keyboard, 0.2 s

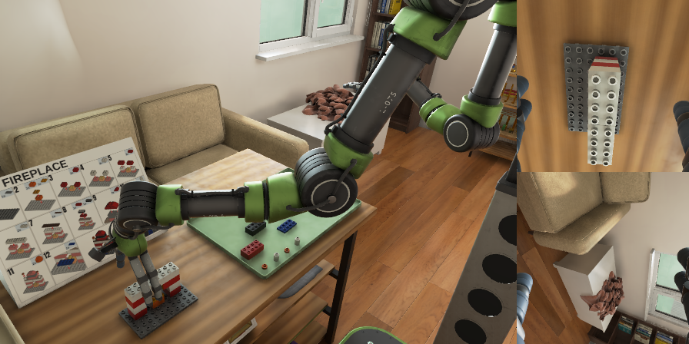R 382 481 1389, -45 50 74, -34 -86 38, 126, tips 0 -75 146, 12 74 147, -12 74 147. L -244 642 625, 3 100 -4, -70 5 71, 126, tips 0 75 145, 12 -73 147, -12 -74 147. Base. Camera 751, 2 50 87, 100 -4 0

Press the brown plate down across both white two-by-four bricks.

L> d18 r15 w17 e14 x18 thumb 0 -9 0 index 0 9 0 middle 0 8 0
